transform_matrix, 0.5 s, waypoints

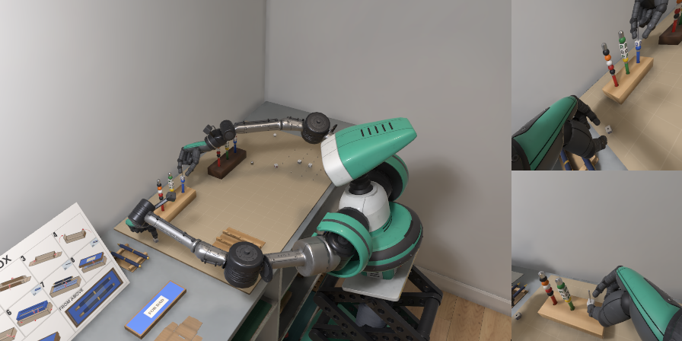R 728 124 131, 1 64 -76, 100 0 1, 6, tips 15 32 124, 16 62 126, 7 44 69, -10 41 60, -22 40 55. L 667 385 68, -9 -20 -98, -93 38 1, 11, tips 16 -28 124, 15 -65 126, 7 -43 74, -10 -40 66, -21 -39 60. Base. Camera -165 1137 1092, 41 -70 -58, -86 -51 1
right matrix: -0.006 1.000 0.007 0.728 0.764 0.000 0.645 0.124 0.645 0.009 -0.764 0.131; gripper: 0.006; thumb: 0.015 0.032 0.124; index: 0.016 0.062 0.126; middle: 0.007 0.044 0.069; ring: -0.010 0.041 0.060; little: -0.022 0.040 0.055
left matrix: -0.367 -0.926 -0.087 0.667 -0.905 0.377 -0.198 0.385 0.217 0.006 -0.976 0.068; gripper: 0.011; thumb: 0.016 -0.028 0.124; index: 0.015 -0.065 0.126; middle: 0.007 -0.043 0.074; ring: -0.010 -0.040 0.066; little: -0.021 -0.039 0.060
base: 0.000 0.000 0.000

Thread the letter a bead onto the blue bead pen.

right matrix: -0.130 0.986 -0.104 0.663 0.755 0.167 0.634 0.054 0.643 0.004 -0.766 0.133; gripper: 0.011; thumb: 0.015 0.029 0.124; index: 0.015 0.066 0.126; middle: 0.006 0.044 0.072; ring: -0.010 0.040 0.064; little: -0.022 0.040 0.057
left matrix: -0.367 -0.926 -0.087 0.666 -0.905 0.377 -0.198 0.384 0.216 0.006 -0.976 0.069; ring: -0.010 -0.040 0.065; little: -0.022 -0.039 0.059
